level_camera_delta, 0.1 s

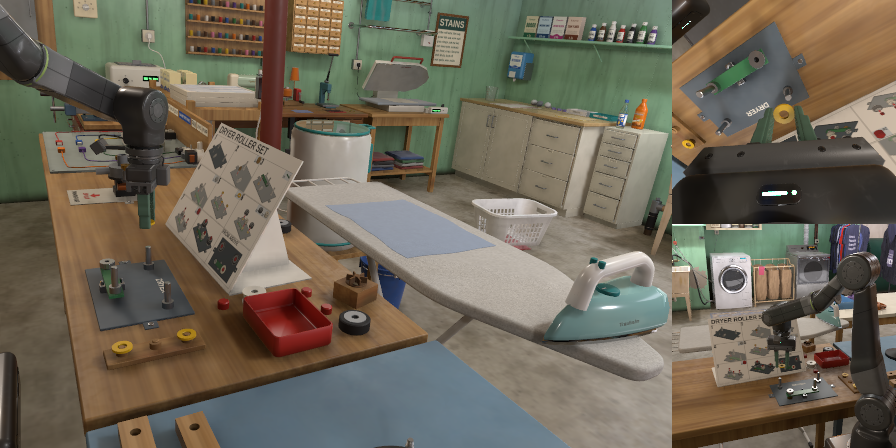R -352 383 1002, 0 100 -1, -10 1 99, 29. Base. Camera 501, 3 34 94, 100 -9 0

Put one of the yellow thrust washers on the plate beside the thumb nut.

R498511509501500500471 B500500500
